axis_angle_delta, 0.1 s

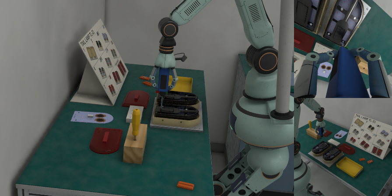R 386 98 186, 0 2 -100, -1 100 2, 38, tips 0 -23 144, 26 14 145, -25 13 145. Base. Camera 321 1789 871, 7 -91 -40, -99 -10 6

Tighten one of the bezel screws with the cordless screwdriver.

position: -0.1 -0.1 -0.9; rotation: -0.16 0.99 -0.03 0.1; gripper: 2.3; thumb: 0.0 2.7 -1.5; index: -4.2 -2.0 -3.0; middle: 4.1 -1.9 -2.9
base: 0.0 0.0 0.0
